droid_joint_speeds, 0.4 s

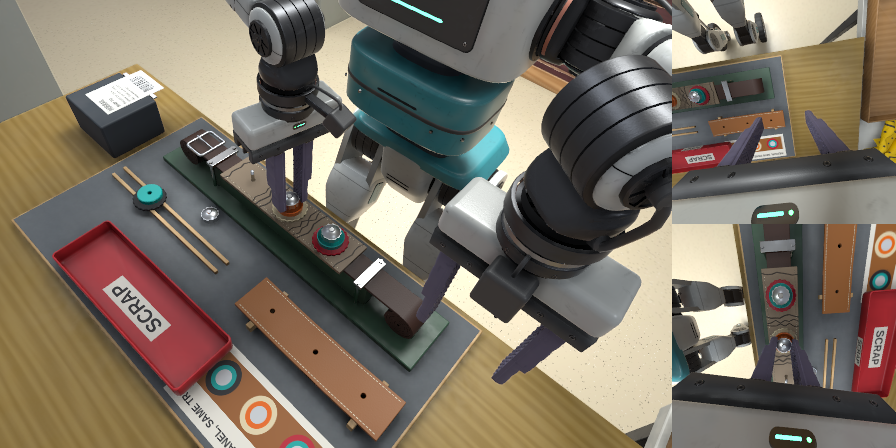R joints 112 12 -106 99 -70 76 5, 401 2 104, 1 0 -100, 97 -24 1, 25. L joints 107 54 -86 93 101 -106 38, 471 310 202, 0 0 -100, 3 100 0, 78. Torso joints 351. Base. Camera 703 304 602, -50 -35 -79, -65 76 7

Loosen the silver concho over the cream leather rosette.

[-0.18, 0.04, 0.19, 0.00, -0.15, 0.17, -2.03, 0.85, 0.00, 0.00, 0.00, 0.00, 0.00, 0.00, 0.00, 0.39, 0.001, 0.000, 0.000, 0.000]
